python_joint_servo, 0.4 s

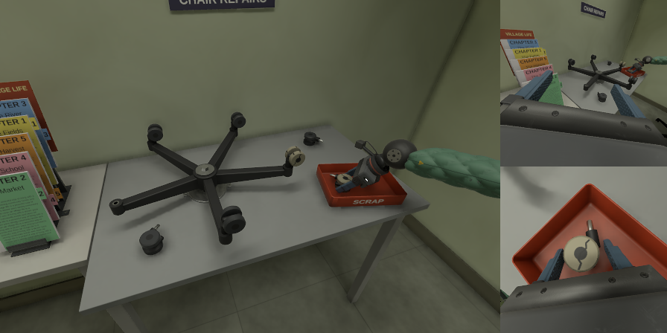R joints 46 79 -60 108 -86 45 -28, 715 -477 26, 41 44 -80, 74 -67 1, 72. L joints -35 45 60 139 116 -48 140, 457 487 334, 78 -62 -7, -63 -77 -12, 110. Torso joints 605. Base. Head -12 37. Camera 140 -19 598, 78 -16 -61, -21 -98 0
right.servo_j([0.801, 1.383, -1.054, 1.892, -1.494, 0.779, -0.480])
right.gripper.move(0.072)
left.servo_j([-0.609, 0.781, 1.052, 2.426, 2.026, -0.845, 2.446])
left.gripper.move(0.110)
torso.move(0.605)
base.move(0.000, 0.000, 0.000)
head.move(-0.208, 0.647)

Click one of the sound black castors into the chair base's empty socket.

right.servo_j([0.840, 1.403, -1.021, 1.941, -1.511, 0.832, -0.392])
right.gripper.move(0.086)
